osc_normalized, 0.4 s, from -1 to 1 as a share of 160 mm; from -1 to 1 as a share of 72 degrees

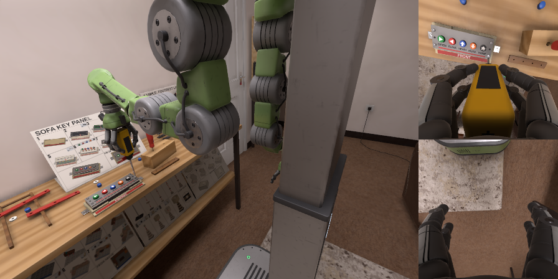R 66 -422 610, 0 0 -100, 100 -1 0, 126, tips 18 -74 147, 18 74 147, -18 74 147, -18 -74 147. L 529 183 1010, -1 -1 -100, 19 -98 1, 32, tips 18 24 146, 18 -24 146, -18 -25 145, -18 26 145. Base. Camera -181 475 1330, 60 -68 -43, -78 -62 -9

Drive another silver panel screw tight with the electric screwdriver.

[0.000, 0.000, 0.000, 0.000, 0.000, 0.000, -1.00, 0.000, 0.000, 0.000, 0.000, 0.000, 0.000, 0.000, 0.000, 0.000, 0.000, 0.000, 0.000, 0.012, -0.001, -0.019, 0.006, -0.002, 0.000, 0.74, 0.000, 0.000, 0.000, 0.000, 0.000, 0.000, 0.000, 0.000, 0.000, 0.000, 0.000, 0.000, 0.000, 0.000, 0.000]
